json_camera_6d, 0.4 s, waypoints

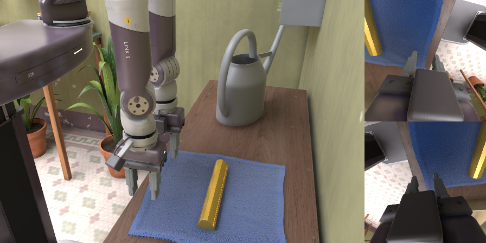R -84 151 693, -1 88 48, 97 13 -22, 41. L -45 77 826, 0 88 48, -97 -12 23, 42. Base. Camera 518, -1 -88 -48
{"right": {"position": [-0.084, 0.151, 0.693], "rotation": [0.251, -0.460, 0.851, 0.968, 0.127, -0.217], "gripper": 0.041}, "left": {"position": [-0.045, 0.077, 0.826], "rotation": [-0.261, 0.464, -0.847, -0.965, -0.121, 0.231], "gripper": 0.042}, "base": [0.000, 0.000, 0.000]}

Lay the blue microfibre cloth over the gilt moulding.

{"right": {"position": [-0.084, 0.154, 0.694], "rotation": [0.250, -0.461, 0.851, 0.968, 0.126, -0.217], "gripper": 0.041}, "left": {"position": [-0.045, 0.079, 0.827], "rotation": [-0.260, 0.463, -0.847, -0.965, -0.120, 0.231], "gripper": 0.039}, "base": [0.000, 0.000, 0.000]}
